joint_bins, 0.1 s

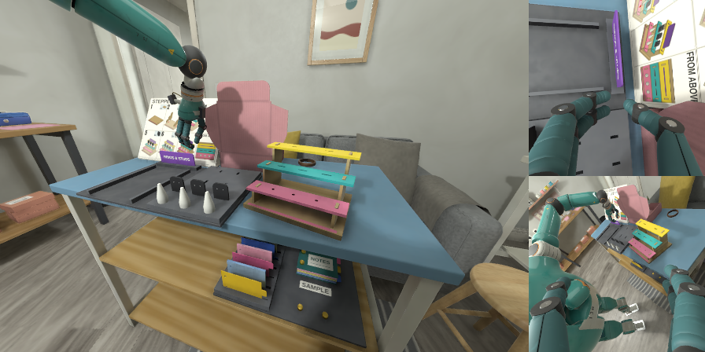R joints 71 62 -13 111 125 -82 97, 382 -94 412, -8 83 -55, 88 -20 -43, 126, tips 0 -75 146, 12 74 147, -12 74 147. L joints 96 100 -109 86 -96 65 33, 412 661 121, 3 39 -92, 92 35 18, 18, tips 0 18 146, 12 -17 146, -12 -17 146. Torso joints 467. Base. Head 46 23. Camera 172 66 251, 64 66 -40, 72 -70 0

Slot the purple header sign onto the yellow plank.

128 128 128 128 128 128 128 255 128 128 128 128 128 128 128 128 128 122 129 127 121 125 121 125 36 128 128 128 128 128 128 128 128 128 128 128 128 128 128 128
